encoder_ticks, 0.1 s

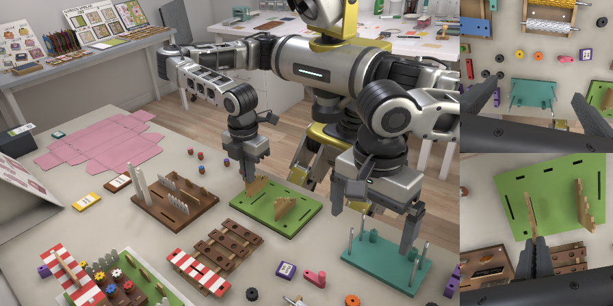R joints 98 16 -96 109 -84 84 -95, 348 4 104, 0 0 -100, -12 99 0, 3. L joints 110 73 -92 110 -79 104 -142, 380 344 197, 0 0 -100, 0 -100 0, 110. Torso joints 296. Base. Camera 770 544 617, -48 -69 -54, -77 63 -12
3164,2228,961,3284,1096,3006,971,3,3296,2882,1000,3303,1153,3228,436,110,296,0,0,2048

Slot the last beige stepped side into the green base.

3154,2228,951,3287,1083,2998,974,0,3296,2881,1000,3303,1153,3228,436,110,296,0,0,2048
